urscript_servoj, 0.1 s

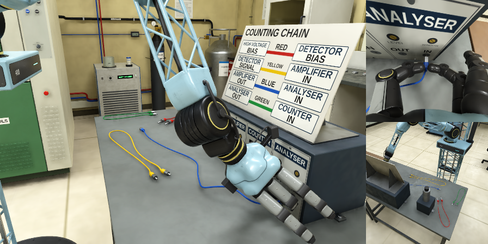R joints 29 64 -18 89 -65 -37 127, 791 -491 54, 69 -6 -72, 5 -99 13, 5, tips 0 -17 159, 30 96 176, 0 11 160, -30 96 176. Torso joints 656. Camera 442 -917 418, 24 91 -33, 97 -26 0
servoj([0.5046, 1.1205, -0.3116, 1.5615, -1.1399, -0.6534, 2.2199])
rq_move(247)
set_thumb([0.000, -0.017, 0.159])
set_index([0.030, 0.096, 0.176])
set_middle([0.000, 0.011, 0.160])
set_ring([-0.030, 0.096, 0.176])
set_torso([0.656])

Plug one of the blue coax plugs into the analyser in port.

servoj([0.5022, 1.1244, -0.3087, 1.5494, -1.1436, -0.6473, 2.2296])
rq_move(255)
set_thumb([0.000, -0.003, 0.150])
set_index([0.030, 0.095, 0.176])
set_middle([0.000, -0.011, 0.146])
